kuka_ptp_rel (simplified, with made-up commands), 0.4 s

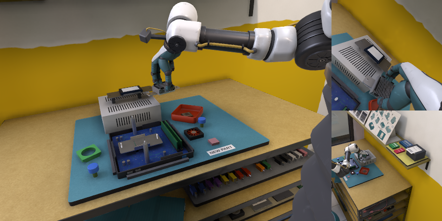R joints 2 43 100 14 -76 52, 437 -510 145, 0 0 -100, 72 -69 1, 45, tips 15 16 124, 23 76 126, 6 76 125, -10 43 56, -22 42 51. Torso joints 455. Base. Camera 233 118 356, 28 -86 -42, -96 -27 -7

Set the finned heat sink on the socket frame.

PTP_REL {A1 4.72, A2 -17.76, A3 1.56, A4 -17.50, A5 -8.12, A6 -2.20}
GRIP(30.1)
